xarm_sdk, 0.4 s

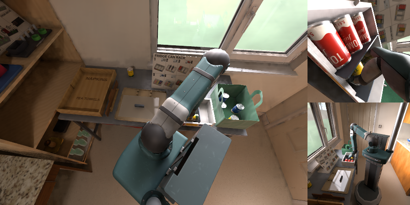R 12 -400 849, -46 -7 -89, 53 -82 -21, 49, tips 16 15 125, 21 78 125, 4 79 125. Base. Head -52 58. Camera -18 118 1742, 32 -42 -85, -79 -61 0
arm.set_servo_cartesian([12.3, -400.0, 849.2, -166.9, 24.5, 38.5])
arm.set_gripper_position(430)
arm.move_thumb(15.9, 15.0, 124.6)
arm.move_index(21.3, 78.4, 125.5)
arm.move_middle(4.1, 78.8, 125.4)
base.move(0.0, 0.0, 0.0)
head.move(-52.1, 58.1)

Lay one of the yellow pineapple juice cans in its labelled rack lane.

arm.set_servo_cartesian([12.7, -399.8, 850.3, -166.9, 24.6, 38.5])
arm.set_gripper_position(598)
arm.move_thumb(15.6, 5.7, 124.6)
arm.move_index(21.4, 88.1, 125.6)
arm.move_middle(4.1, 87.8, 125.4)
